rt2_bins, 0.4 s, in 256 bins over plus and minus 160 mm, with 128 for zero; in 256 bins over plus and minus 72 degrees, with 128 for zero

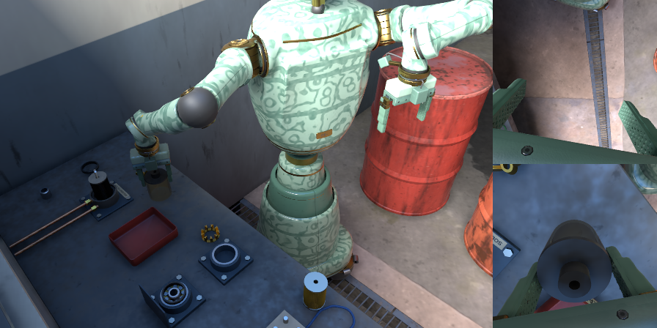R 73 -555 78, 0 0 -100, 17 99 0, 72. L 406 55 328, 0 0 -100, 0 100 0, 110. Base. Camera 1077 -598 958, -71 24 -66, 37 93 -5

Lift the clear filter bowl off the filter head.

0 128 128 122 128 128 128 111 128 128 128 128 128 128 0 128 128 128
